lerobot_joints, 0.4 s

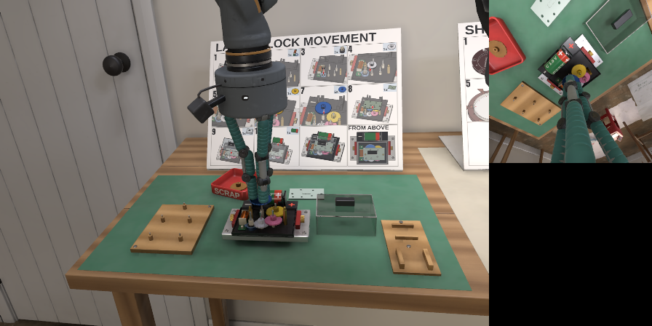R joints 26 21 44 105 -9 37 33, 460 -342 871, 0 0 -100, -100 -1 0, 8. Torso joints 785. Base. Camera 354 198 1168, 21 -89 -41, -98 -19 -9
{"j1.pos": 25.6, "j2.pos": 21.1, "j3.pos": 43.6, "j4.pos": 104.6, "j5.pos": -9.4, "j6.pos": 36.8, "j7.pos": 33.4, "grip.pos": 6, "t1.pos": 785.1, "forward.pos": 0.0, "left.pos": 0.0, "turn_left.pos": 0.0}

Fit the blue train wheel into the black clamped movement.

{"j1.pos": 25.3, "j2.pos": 21.5, "j3.pos": 46.5, "j4.pos": 104.4, "j5.pos": -8.5, "j6.pos": 33.6, "j7.pos": 34.1, "grip.pos": 0, "t1.pos": 785.1, "forward.pos": -0.1, "left.pos": 0.0, "turn_left.pos": 0.0}
